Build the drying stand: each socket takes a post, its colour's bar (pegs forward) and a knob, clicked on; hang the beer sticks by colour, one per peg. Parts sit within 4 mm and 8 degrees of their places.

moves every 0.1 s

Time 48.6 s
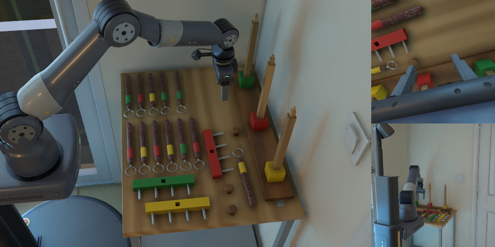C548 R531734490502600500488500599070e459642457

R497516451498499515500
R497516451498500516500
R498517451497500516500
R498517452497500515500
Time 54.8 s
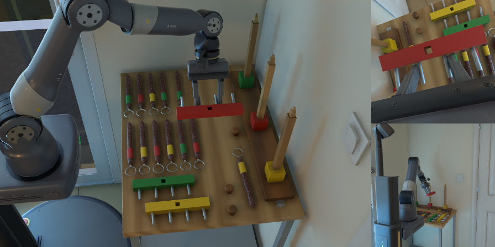C548 R517708454506590457401500486057e444622448

R502478506500482500500
R505478507500482500500
R508479508500482500500
R511480509500482499500
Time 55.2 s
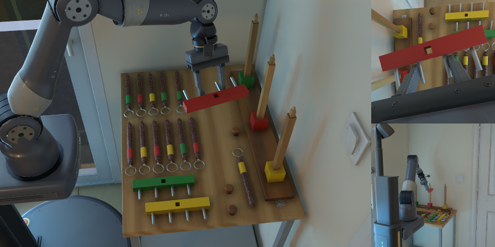C548 R520699458517590461409500460057e438618447

R513481509500481499500
R514483509500482500500
R515484509500482500500
R516485509500482500500
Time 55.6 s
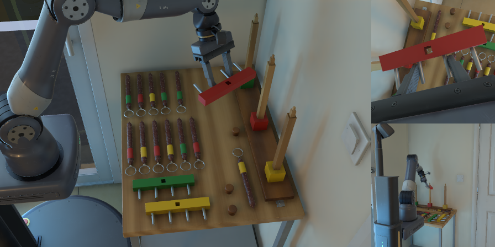C548 R527692462527590467424500435057e437617447

R517486510500482499500
R517488510500482499500
R518488510500481500500
R518488510500481500500
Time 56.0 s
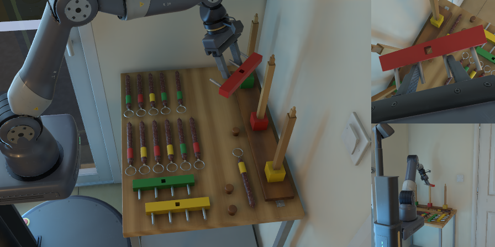C548 R535687467535591476445500417057e438618447

R518489510500482499500
R518488510500482499500
R519489510500482500500
R518490510500482500500
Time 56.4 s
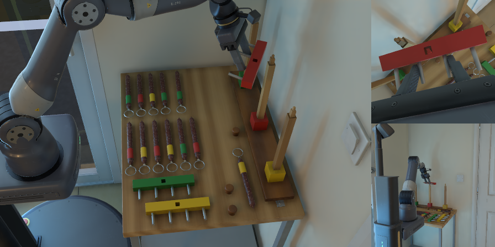C548 R544683472540591487470500405057e442620447

R518491510500482499500
R518491510500482499500
R519491510500481500500
R518493510500482500500
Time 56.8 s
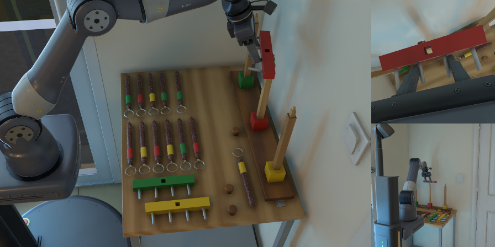C548 R552680477542591499498500400057e447625447

R517497509501485499500
R513501507501489499500
R507501503
R502499500500499500500
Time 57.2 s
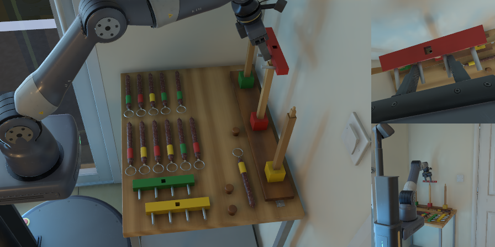C548 R557680480542590505511500401057e453630448

R499498499
hold
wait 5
R499501498500499499500
R499504498
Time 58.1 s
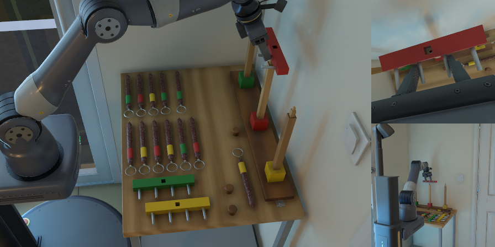C548 R557681479542590505511500401057e453630447

R499506498
R499507499
R499505499
R499504499
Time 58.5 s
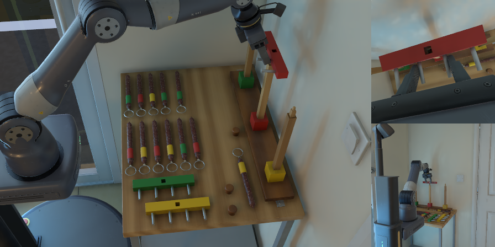C548 R557684479543590505512500401057e453630447

R499503499
R499503499
hold
hold
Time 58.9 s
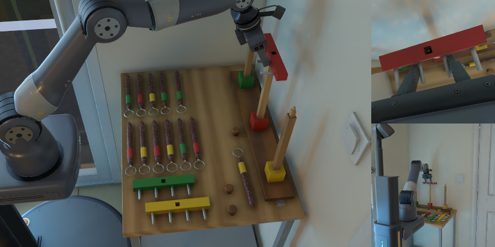C548 R558686479543590505512500401057e453630447

hold
R499504499
R499509499
R498510499
R499507499500500500513
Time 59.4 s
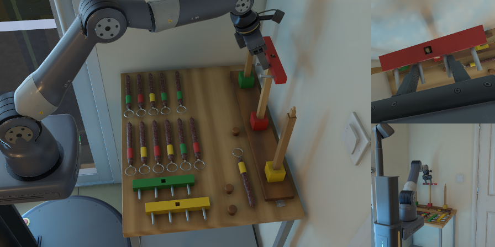C548 R557689479543590505512500401057e453630447

R499503499
hold
hold
hold
hold
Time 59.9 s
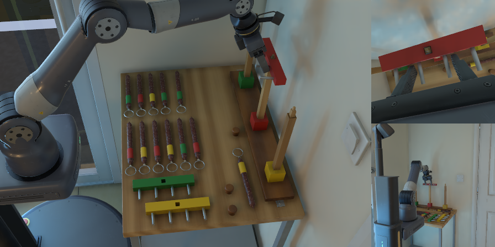C548 R557690479542590505512500401070e453630447

R491485498501502501500
R482471495503505503500
R474469487505510505500
R470480478505514507500
